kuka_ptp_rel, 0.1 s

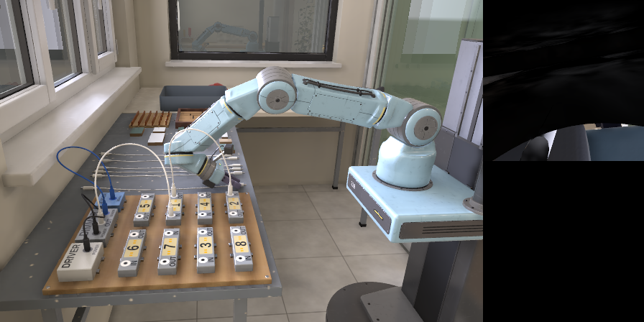R joints -4 72 -18 65 -40 130 -62, 545 -55 15, -85 -2 -52, 2 -100 -1, 21. Torso joints 468. Camera 641 968 500, -10 -92 -37, -99 10 2

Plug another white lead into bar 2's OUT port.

PTP_REL {A1 0.12, A2 0.02, A3 -0.02, A4 -0.04, A5 -0.10, A6 0.00, A7 -0.10}
GRIP(1.6)
